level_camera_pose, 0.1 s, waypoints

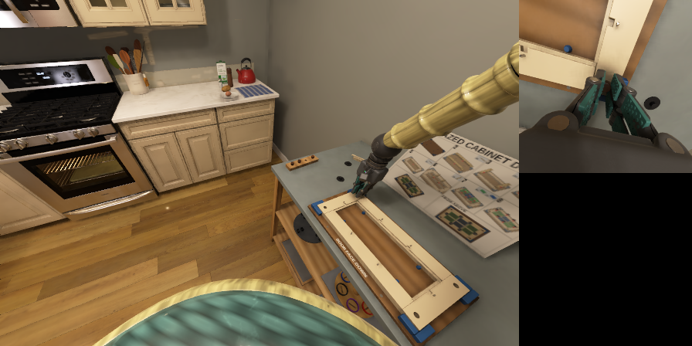R 429 560 490, 0 100 0, -39 0 92, 13. Base. Camera 618, 0 68 73, 100 0 0
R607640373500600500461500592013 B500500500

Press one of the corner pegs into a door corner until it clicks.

R607643373500600500461500592000
